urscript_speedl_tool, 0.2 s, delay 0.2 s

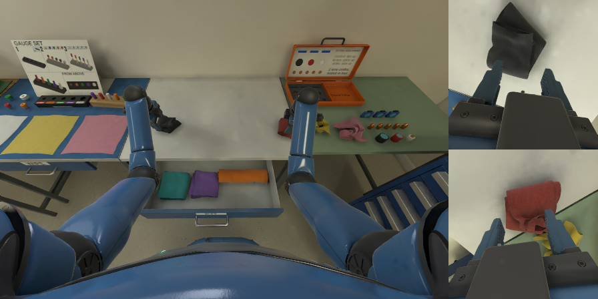R 317 618 561, 6 96 28, 21 -29 93, 64. L -323 619 582, 3 95 30, -8 30 -95, 61. Base. Head 0 56. Camera 1499, 0 83 56, 100 0 0

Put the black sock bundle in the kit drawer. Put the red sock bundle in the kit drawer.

speedl(in_tool([0.004, -0.001, 0.034, 0.01, -0.04, 0.12]), a=5) # right
rq_move(82) # right
speedl(in_tool([-0.003, 0.003, 0.038, -0.01, 0.01, 0.03]), a=5) # left
rq_move(90) # left
set_base([0.000, 0.000, 0.00])
set_head([0.00, 0.00])
